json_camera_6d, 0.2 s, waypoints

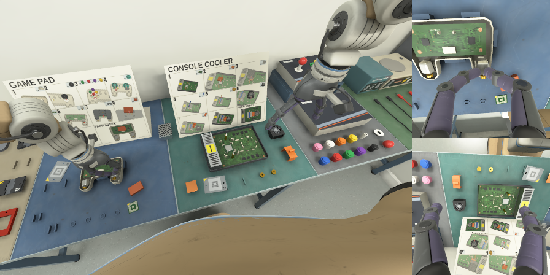R 242 -48 460, 0 55 84, -97 21 -14, 126, tips 0 -74 146, 0 74 147. L -346 128 598, 4 54 84, 97 -23 10, 4, tips 0 12 144, 0 -9 145. Base. Camera 628, 0 -55 -84
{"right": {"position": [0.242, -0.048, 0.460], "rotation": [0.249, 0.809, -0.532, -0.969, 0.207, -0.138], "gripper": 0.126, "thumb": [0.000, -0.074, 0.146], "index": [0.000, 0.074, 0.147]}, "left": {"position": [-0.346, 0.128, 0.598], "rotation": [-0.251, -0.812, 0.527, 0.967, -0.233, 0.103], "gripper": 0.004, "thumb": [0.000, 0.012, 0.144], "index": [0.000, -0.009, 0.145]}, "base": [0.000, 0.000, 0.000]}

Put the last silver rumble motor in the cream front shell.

{"right": {"position": [0.242, -0.048, 0.460], "rotation": [0.249, 0.809, -0.532, -0.969, 0.206, -0.139], "gripper": 0.126, "thumb": [0.000, -0.074, 0.146], "index": [0.000, 0.074, 0.147]}, "left": {"position": [-0.344, 0.128, 0.598], "rotation": [-0.252, -0.812, 0.527, 0.967, -0.233, 0.103], "gripper": 0.000, "thumb": [0.000, 0.007, 0.142], "index": [0.000, 0.000, 0.141]}, "base": [0.000, 0.000, 0.000]}
